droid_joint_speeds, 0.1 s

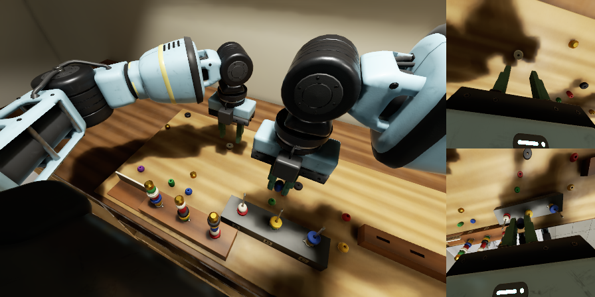R joints 130 10 -88 102 100 -92 93, 417 28 960, 0 -1 -100, -2 -100 1, 15. L joints 113 35 -81 88 84 -94 52, 572 197 882, 0 0 -100, 0 -100 0, 40. Torso joints 367. Base. Camera 199 36 1268, 61 30 -74, 45 -90 0

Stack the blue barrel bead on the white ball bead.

[0.03, -0.41, 0.06, -0.25, 0.03, -0.03, 0.17, 0.92, -0.07, -0.04, -0.02, -0.24, -0.06, 0.09, -0.19, 0.63, 0.001, 0.000, 0.000, 0.00]
